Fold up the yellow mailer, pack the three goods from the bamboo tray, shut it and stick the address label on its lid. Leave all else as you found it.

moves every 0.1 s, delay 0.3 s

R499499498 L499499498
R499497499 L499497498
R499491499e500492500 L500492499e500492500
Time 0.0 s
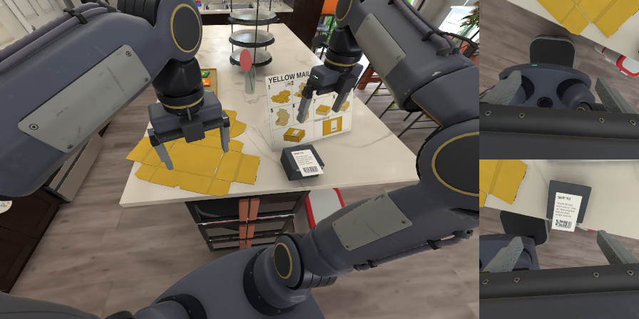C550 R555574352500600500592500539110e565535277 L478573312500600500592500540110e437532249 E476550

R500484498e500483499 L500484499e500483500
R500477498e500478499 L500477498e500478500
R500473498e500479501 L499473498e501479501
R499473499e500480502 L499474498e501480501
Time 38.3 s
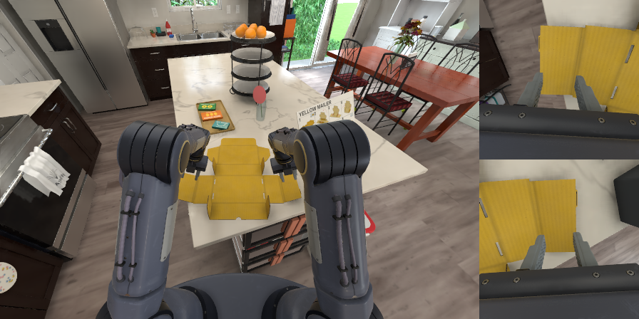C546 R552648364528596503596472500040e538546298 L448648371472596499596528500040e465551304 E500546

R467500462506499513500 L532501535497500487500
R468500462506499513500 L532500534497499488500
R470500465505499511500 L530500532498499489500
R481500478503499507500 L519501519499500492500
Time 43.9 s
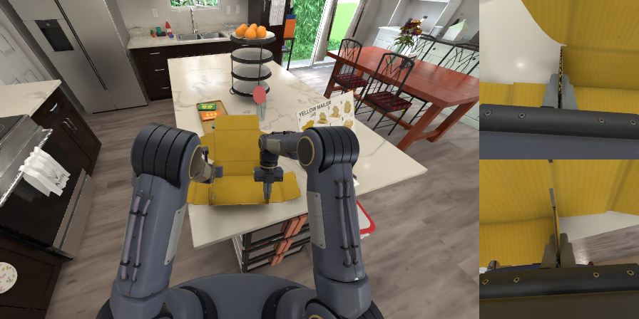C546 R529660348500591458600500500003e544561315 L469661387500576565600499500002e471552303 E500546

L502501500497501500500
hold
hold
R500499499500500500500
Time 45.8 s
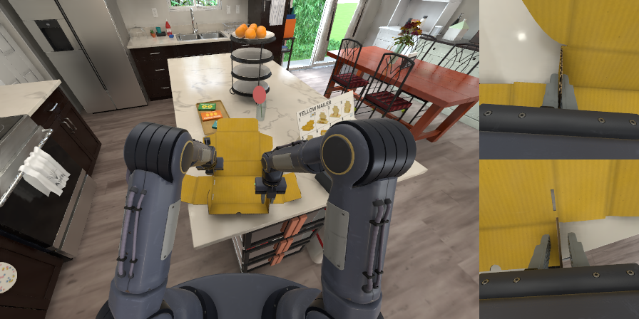C546 R529662345500600506600500500026e545543294 L470661389500591542600500500002e466554307 E500546

R498502499531500501500 L500502504489500500500
R499500499531500500500 L499502504488500500500
R500498500528500499500e423535488 L499501504490500500500
R501497500518500499500
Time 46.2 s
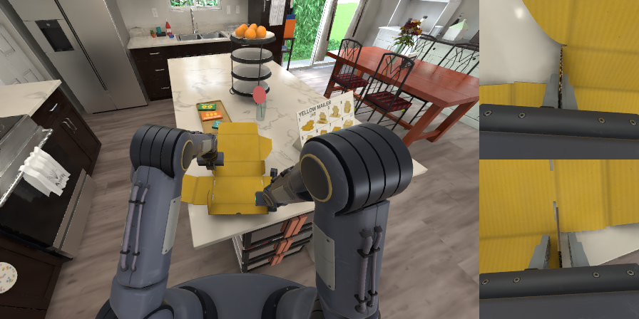C546 R529664345499587549600501500026e524542283 L470662391500597525600500500002e464559313 E500546

L501500500499500500500
hold
hold
L500499499
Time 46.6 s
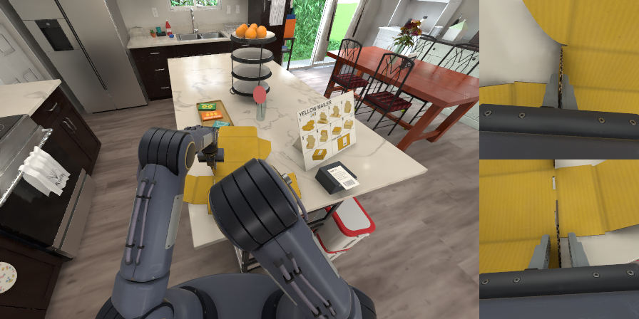C546 R529663345500572570600500500026e505551279 L470662392500599515600500500002e464563316 E500546

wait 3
R500499497501500500474 L500499499500500500524
R500499496 L500499500499500500500
L501500502494500500500
L501501504489500500500
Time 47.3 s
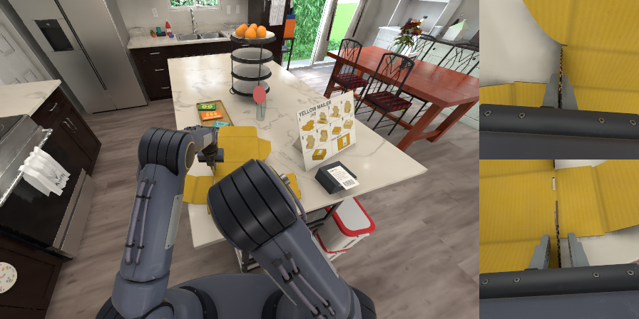C546 R529664345500571570600500500026e504551279 L470662392500599515600500500002e464563316 E500546

R500500500498500500500 L501502507484500500500
R500500500494500500500 L500501508482500500500
R500499502487500501500 L500501507482500500500
R500499504480500501500 L500500505485500500500
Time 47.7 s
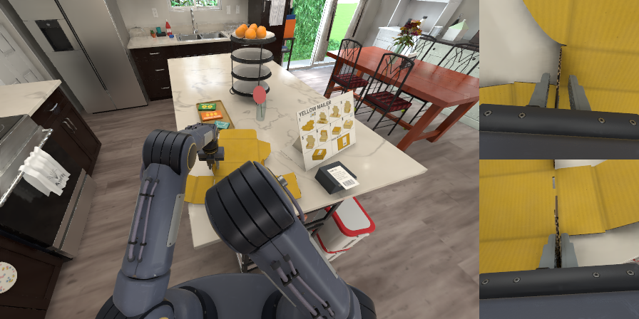C546 R529663345500571570600500500003e504551279 L470662393500600504600500500026e464571322 E500546

R501499506475500500500 L500500501491500500500
R501497506474499499500
R501497504484500500500
R501498501494500500500
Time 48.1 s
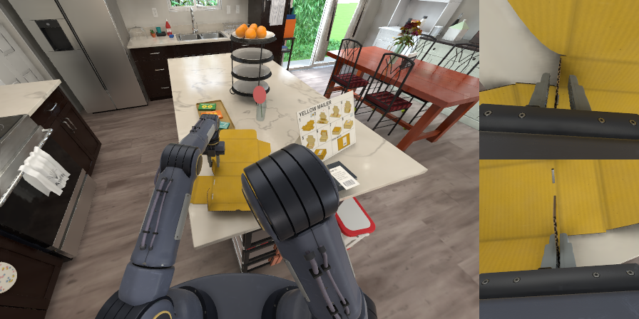C546 R528664346500585553600501500002e526542283 L470663396500598480600500500026e462591331 E500546

hold
R500500497499500500500 L500499499
hold
hold
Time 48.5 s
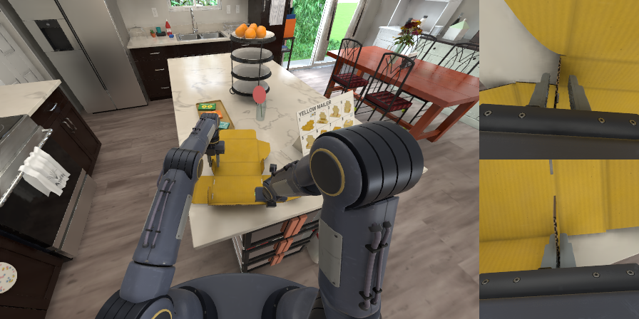C546 R529663348500593536600500500002e537540287 L469663396500598479600500500026e462591331 E500546

L499499499500499500474
L499499500
hold
R500500499 L500499500501500500500
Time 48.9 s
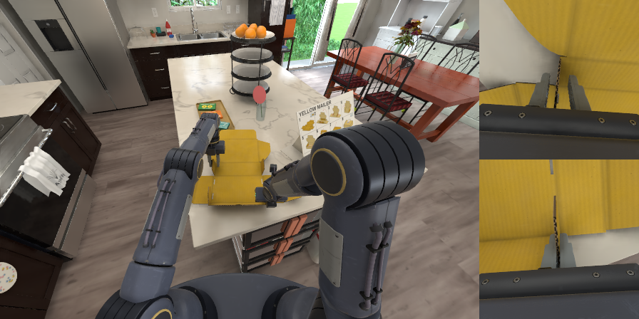C546 R529663348500593536600500500002e538540287 L470663396500598479600500500026e462591332 E500546

R500500502495500500500 L500498499504500500500
R501500506489499500500 L500497498507500500500
R501500507484499500500 L500495496512500500500
R500500507482500500500 L500494493517500500500
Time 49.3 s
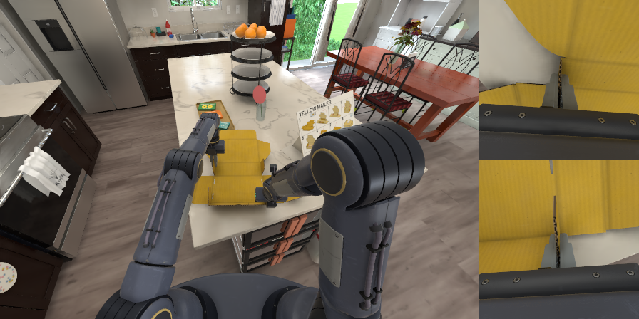C546 R529663348500593536600500500002e538540287 L470663397500598479600500501003e462592332 E500546

R499501505481500500500 L500493490521500500500
R499501505480500500500 L500493489523500500500
R499502505480500499500 L500494488524501500500
R499502505481500499500 L500495487525501501500
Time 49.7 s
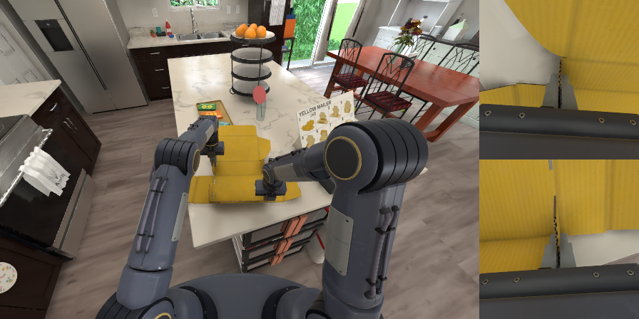C546 R529663351499599511600500501002e547545297 L469661396500600502600500502002e463568320 E500546

R499502504483500500500 L501496486526501501500
R499502503486500500500 L501498486525501500500
R499502502490500500500 L501499486523501500500
R498501502493501500500 L501501487522501500500
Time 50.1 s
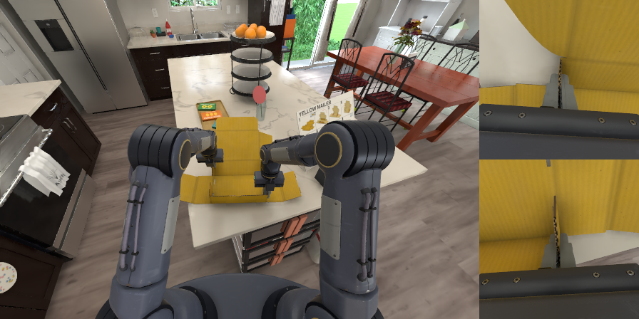C546 R529664353500598482600500501002e547554309 L469658391499592539600500502002e465553306 E500546

L501502488521500500500
L501503488520500501500
L502504489518500501500
L502504491515501500500e516516510
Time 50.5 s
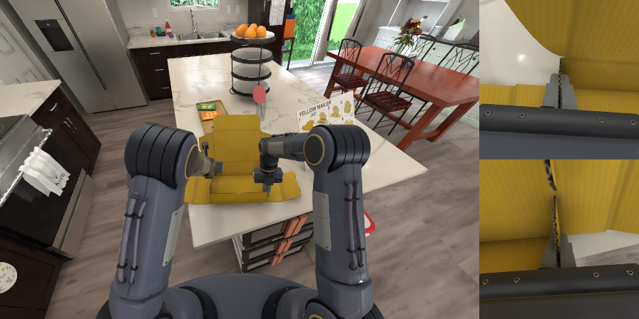C546 R529664354501595469600500501003e547558313 L469657387500575566600499501002e471551301 E500546

L502504492512501500500e511515511
L501504494509501500500
hold
L501503497502501500500
